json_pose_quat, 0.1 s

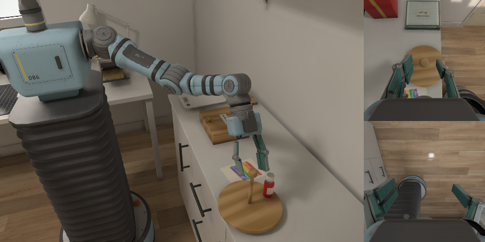R 552 -212 186, 0 0 -100, 0 -100 0, 120. L 542 551 166, 54 0 -84, 2 -100 1, 56. Camera 1044 260 701, -82 17 -55, 24 97 -6
{"right": {"position": [0.552, -0.212, 0.186], "rotation": [0.000, 1.000, 0.000, 0.000], "gripper": 0.120}, "left": {"position": [0.542, 0.551, 0.166], "rotation": [0.002, 0.960, 0.009, 0.281], "gripper": 0.056}}

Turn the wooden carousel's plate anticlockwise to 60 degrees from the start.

{"right": {"position": [0.553, -0.212, 0.186]}, "left": {"position": [0.552, 0.552, 0.152], "rotation": [-0.002, 0.959, 0.010, 0.282]}}
